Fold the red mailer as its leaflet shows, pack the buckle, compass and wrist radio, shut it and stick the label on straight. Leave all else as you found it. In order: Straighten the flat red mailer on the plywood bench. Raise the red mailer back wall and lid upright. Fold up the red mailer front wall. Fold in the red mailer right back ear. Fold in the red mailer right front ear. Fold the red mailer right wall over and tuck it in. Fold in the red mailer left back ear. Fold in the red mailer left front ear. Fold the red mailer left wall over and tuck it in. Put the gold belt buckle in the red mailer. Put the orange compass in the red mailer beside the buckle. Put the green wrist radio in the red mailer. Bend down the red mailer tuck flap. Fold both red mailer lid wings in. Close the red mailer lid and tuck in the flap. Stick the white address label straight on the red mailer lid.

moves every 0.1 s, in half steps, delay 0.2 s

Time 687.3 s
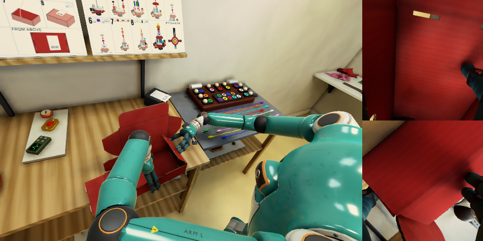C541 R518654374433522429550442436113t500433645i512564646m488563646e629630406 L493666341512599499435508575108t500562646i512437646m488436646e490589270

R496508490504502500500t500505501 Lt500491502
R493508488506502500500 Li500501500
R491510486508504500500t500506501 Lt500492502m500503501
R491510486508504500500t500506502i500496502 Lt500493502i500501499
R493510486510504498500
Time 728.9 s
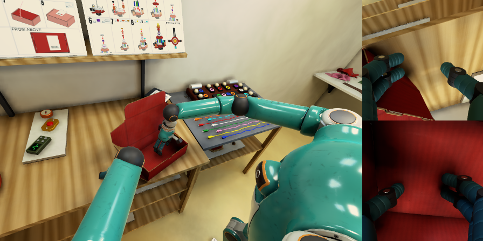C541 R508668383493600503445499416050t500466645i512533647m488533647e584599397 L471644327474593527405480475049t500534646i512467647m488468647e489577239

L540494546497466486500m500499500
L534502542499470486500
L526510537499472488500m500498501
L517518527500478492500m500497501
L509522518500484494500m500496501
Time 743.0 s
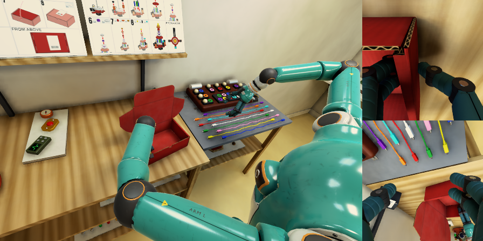C541 R586624424454589509507514401072t500455645i512545647m488544647e684553413 L481665369488598517417500444006t500501643i512477647m488479647e496594286

hold
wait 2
Rt500504500i500496500m500496500 L500502500t500495498m500505499
Rt500512500i500488500m500488500 L500502502t500498500i500501500m500502500
Rt500512500m500488500 L502502502t500501500i500499500m500499500
Rt500512500i500488500m500488500 Lt500502500i500498500m500498500
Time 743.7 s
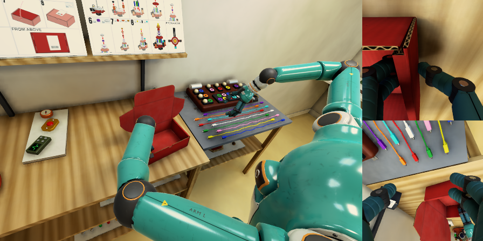C541 R586625424455589509507514401071t500455645i512544647m488544647e684553413 L481664369488598517417500443006t500501643i512477647m488479647e496594286

Rt500502500i500498500m500498500 Lt500503500i500496500m500496500
Rt500510498i500492498m500492498 Lt500504500i500495500m500495500
Rt500505500i500494500m500495500 Lt500521501i500489500m500489500
Rt500509498i500493499m500493499 Lt500528501i500482499m500483499
Rt500500501i500499501m500499501 Lt500531501i500481499m500482499
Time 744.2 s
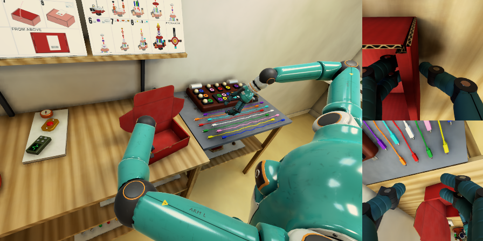C541 R586625424455589509507514401045t500469645i512531647m488531646e684553413 L481665369488598517418500443013t500504644i512473647m488475648e496594287

Rt500506499i500495499m500495499 Li500489499m500490499
Rt500498501i500500501m500501500 Lt500511500i500497500m500498499
Rm500501500 Li500503500m500503500
Li500506500
Ri500501500
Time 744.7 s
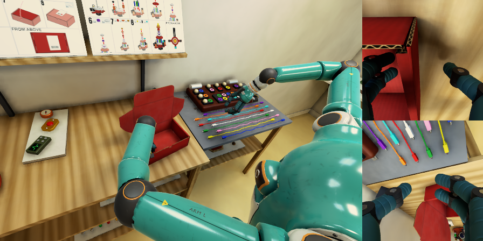C541 R586625424455589509507514401030t500476645i512524646m488524646e684553413 L481665369488598517417500444065t500538645i512455646m488458647e496594287

L502500500
L504494502
L506488504
L506484506
L506480506
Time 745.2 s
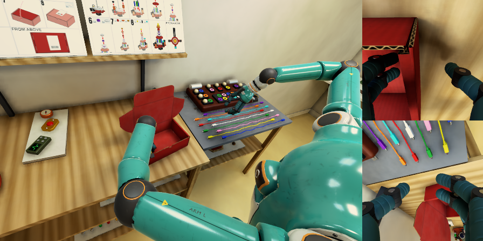C541 R586625424455589509507514401035t500473645i512526647m488526646e684553413 L482664369488598517417500443062t500540645i512460646m488460647e496594287

L506454504
L500428502
L494416498
L486422497500504498500e490454493
L451452488502516500500
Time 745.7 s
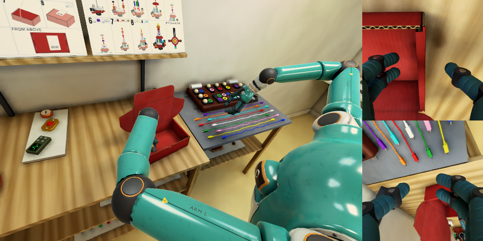C541 R586625424455589509507514401035t500473645i512526647m488526646e684553413 L483654371488598517418500443062t500540645i512461646m488461647e495589287

L415486480502526500500
L397506475504530500500
L395510477506532500500
L397512477506534502500
R500500500 L405510479506530502500
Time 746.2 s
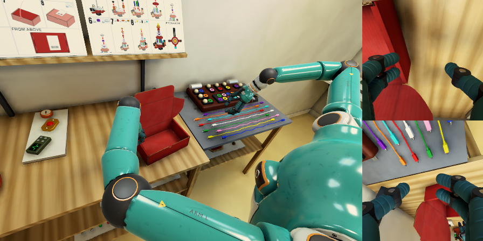C541 R586625424455589509507514401035t500473645i512526647m488526646e684553413 L468643367492597521409501458062t500540645i512461646m488461647e492583283

L441506487504518502500
L478502497
L498500500500502502500
hold
hold
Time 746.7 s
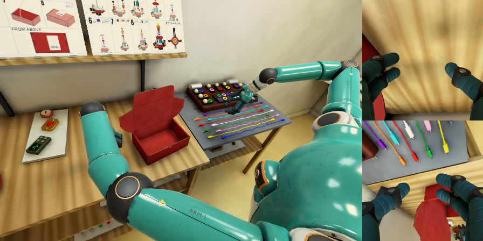C541 R586625424455589509507514401035t500473645i512526647m488526646e684553413 L449645363496596527403502477062t500540645i512461646m488461647e494585286

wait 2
L500500500
B500500499
L500500498 B499501498
L500500498 B499502498
L498500496500498500500 B500502497
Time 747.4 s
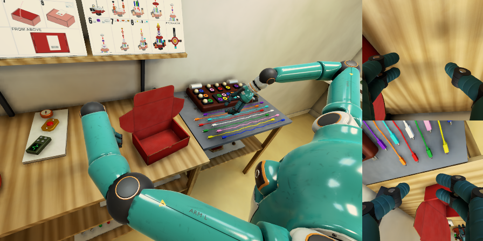C541 R586625424455589509507514401035t500473645i512526647m488526646e684553413 L449645363496596527403502478062t500540645i512461646m488461647e494585286

L498500494 B500503496
L498500496500498500500 B500503495
L498500494 B500504495
L500500492500498500500 B499504494
L500500492500496500500 B499505494
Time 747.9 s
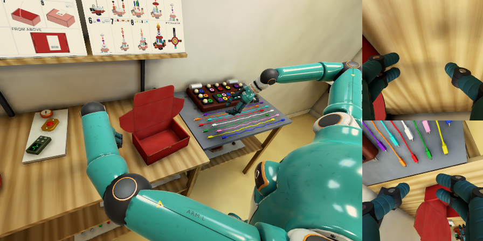C541 R587625423455589510506514401035t500473645i512526647m488526646e685553411 L449645363496596527403502478062t500540645i512461646m488461647e492585285

L500500492 B499505493
L498500490500496500500 B500505492
L498500490 B500506491
L497500488500496500500 B499507490
L497502486500496500500 B499507490
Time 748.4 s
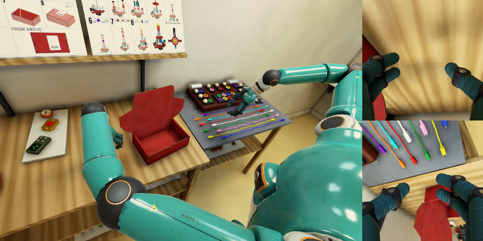C541 R589625421455589511503514401035t500473645i512526647m488526646e687553407 L449645362495596527403502477062t500540645i512461646m488461647e490585283

L497500486500496500500 B499508489
L497498488500496500500 B499508488
L497500488500496500500 B499509488
L497500484500494500500 B499509487
L497500484500494500500 B499509486
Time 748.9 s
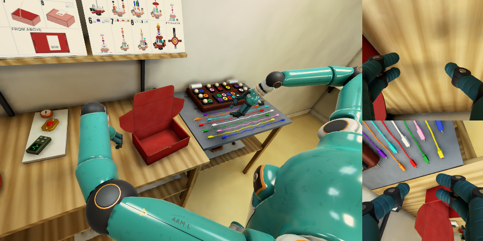C541 R592625419455589513499514401035t500473645i512526647m488526646e689553401 L449645363495596527403502478062t500540645i512461646m488461647e486585281

L497500484500494500500 B499510486
L497500484500494500500 B499511485
L495500482500494500500e493492480 B499511485
L495500480500494500500 B499511484
L497498480500494500500 B498511483
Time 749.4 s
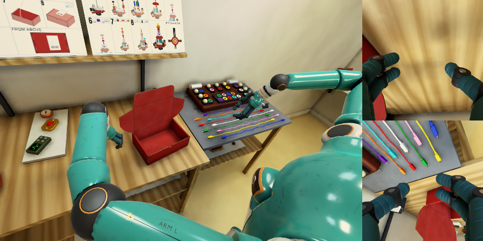C541 R596625416456589515494514401035t500473645i512526647m488526646e692553392 L449645363495596527403501477062t500540645i512461646m488461647e480585278

L497502480500494500500 B498512483
L495500480500492500500 B499513482
L495500478500492500500 B499513482
L495502478500492500500 B499513481
L497500478500492500500 B499513481
